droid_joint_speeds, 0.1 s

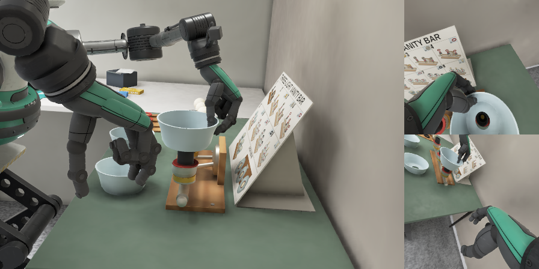R joints 111 100 -73 104 116 -83 -35, 424 -441 232, 1 -1 -100, 74 67 0, 62, tips 14 8 124, 23 85 125, 6 85 126, -10 40 66, -22 39 60. L joints 109 23 -79 89 80 -86 85, 560 -36 186, -26 -34 -90, -92 -18 34, 0, tips 15 -41 124, 22 -53 125, 6 -53 124, -10 -43 56, -22 -42 50. Torso joints 157. Base. Camera 534 -945 457, 0 95 -30, 100 2 6

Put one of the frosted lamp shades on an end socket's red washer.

[0.00, 0.00, -0.01, -0.02, 0.01, 0.00, -0.02, 0.36, 0.000, 0.000, 0.000, 0.000, 0.000, 0.000, 0.000, 0.000, 0.000, 0.000, 0.000, 0.000, 0.000, 0.000, 0.000, 0.00, 0.01, -0.08, 0.01, -0.01, 0.07, 0.01, 1.00, 0.000, 0.000, 0.000, 0.000, 0.000, 0.000, 0.000, 0.000, 0.000, 0.000, 0.000, 0.000, 0.000, 0.000, 0.000, 0.000, 0.000, 0.000, 0.00]
